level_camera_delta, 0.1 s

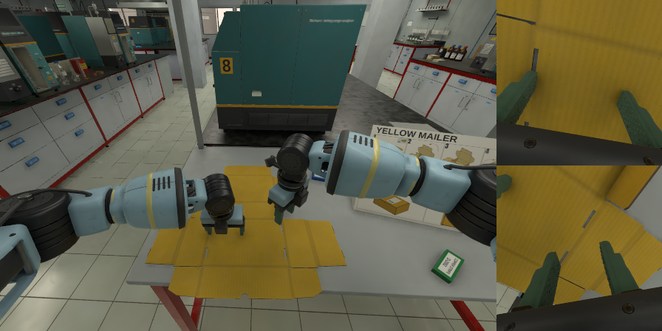R 103 438 356, 0 100 2, 71 -1 70, 45. L -70 526 362, 0 98 19, 100 0 -3, 90. Base. Camera 1393, 0 60 80, 100 0 0

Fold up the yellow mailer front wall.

R500503461500481500500 L500514500499500500500
